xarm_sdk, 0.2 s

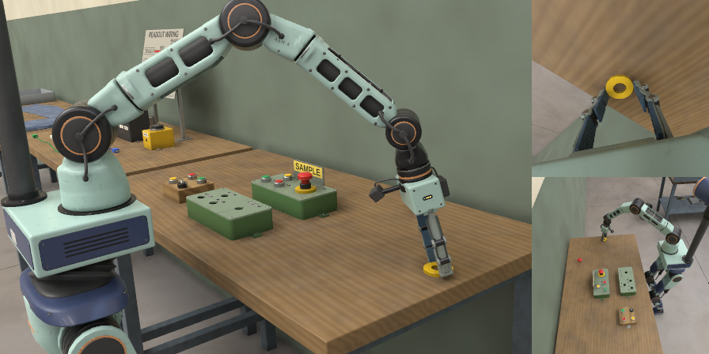R 584 -370 27, 21 -13 -97, 50 87 -1, 57. Base. Camera -275 -1117 522, 51 82 -27, 84 -54 -7
arm.set_servo_cartesian([584.5, -370.5, 26.6, -179.7, 14.5, 150.1])
arm.set_gripper_position(351)
base.move(0.0, 0.0, 0.0)

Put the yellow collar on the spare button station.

arm.set_servo_cartesian([584.5, -370.5, 26.7, -179.7, 14.5, 150.1])
arm.set_gripper_position(321)
base.move(-0.1, 0.0, 0.0)
